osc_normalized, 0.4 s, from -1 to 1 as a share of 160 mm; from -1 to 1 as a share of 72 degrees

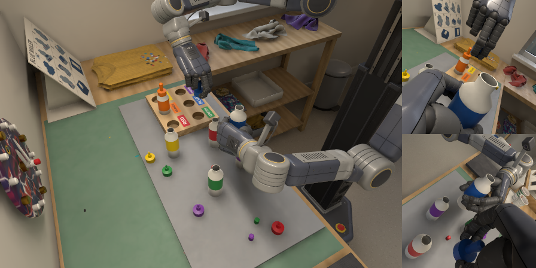R 520 -169 250, 0 0 -100, -18 98 0, 24, tips 15 27 124, 24 66 125, 6 66 125, -10 42 56, -22 42 51. L 467 -30 203, -65 -62 -44, -67 74 -4, 19, tips 16 -28 124, 24 -61 125, 6 -63 125, -10 -43 56, -22 -42 51. Base. Camera 804 423 731, -31 -63 -71, -89 45 -1

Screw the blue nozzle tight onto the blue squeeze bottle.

[-0.366, 0.246, 0.273, -0.001, -0.003, 0.248, 0.81, 0.000, 0.000, 0.000, 0.000, 0.000, 0.000, 0.000, 0.000, 0.000, 0.000, 0.000, 0.000, 0.000, 0.000, 0.000, -0.144, -0.487, -0.091, -0.022, 0.016, -0.016, 0.92, 0.006, -0.010, -0.004, 0.000, 0.000, 0.000, -0.005, 0.006, -0.006, 0.000, 0.000, 0.000, 0.000, 0.000, 0.000, 0.000, 0.000, 0.000]
